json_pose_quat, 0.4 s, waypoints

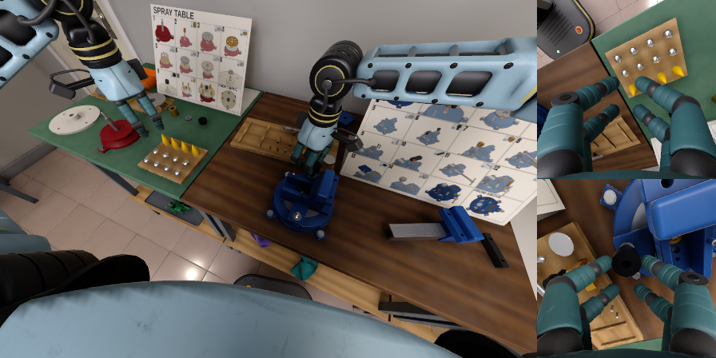R 435 -33 95, 0 0 -100, -86 51 0, 28, tips 18 -22 131, 19 22 131, -19 17 130, -19 -17 130. L 399 350 181, 0 0 -100, 62 79 0, 16, tips 19 17 131, 19 -16 131, -19 -16 131, -19 16 131. Base. Camera 123 15 454, 55 10 -83, 19 -98 0
{"right": {"position": [0.435, -0.033, 0.095], "rotation": [0.003, -0.496, 0.868, 0.000], "gripper": 0.028, "thumb": [0.018, -0.022, 0.131], "index": [0.019, 0.022, 0.131], "middle": [-0.019, 0.017, 0.130], "ring": [-0.019, -0.017, 0.130]}, "left": {"position": [0.399, 0.350, 0.181], "rotation": [0.001, 0.326, 0.945, -0.001], "gripper": 0.016, "thumb": [0.019, 0.017, 0.131], "index": [0.019, -0.016, 0.131], "middle": [-0.019, -0.016, 0.131], "ring": [-0.019, 0.016, 0.131]}, "base": [0.000, 0.000, 0.000]}

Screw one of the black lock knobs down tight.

{"right": {"position": [0.439, -0.036, 0.094], "rotation": [0.001, -0.392, 0.920, 0.000], "gripper": 0.009, "thumb": [0.018, -0.004, 0.124], "index": [0.019, -0.007, 0.118], "middle": [-0.019, -0.009, 0.117], "ring": [-0.019, 0.009, 0.117]}, "left": {"thumb": [0.019, 0.016, 0.131]}}
